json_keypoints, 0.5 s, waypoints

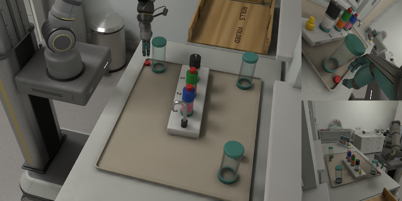R 330 188 79, 0 0 -100, 18 -98 0, 29, tips 13 18 105, 20 60 105, 6 60 106. Base. Camera 680 -951 969, -20 68 -70, 96 28 0
{"arm": {"points": [329.9, 188.1, 198.9, 325.2, 212.0, 78.8, 334.0, 163.3, 79.0], "thumb": [12.8, 18.1, 104.7], "index": [19.7, 60.1, 105.4], "middle": [5.6, 60.3, 105.6]}, "base": [0.0, 0.0, 0.000]}

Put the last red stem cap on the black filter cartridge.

{"arm": {"points": [330.1, 187.2, 160.6, 325.1, 212.1, 40.7, 334.0, 163.0, 40.5], "thumb": [12.9, 18.1, 104.7], "index": [19.7, 60.0, 105.4], "middle": [5.6, 60.8, 105.5]}, "base": [0.0, -0.1, 0.000]}
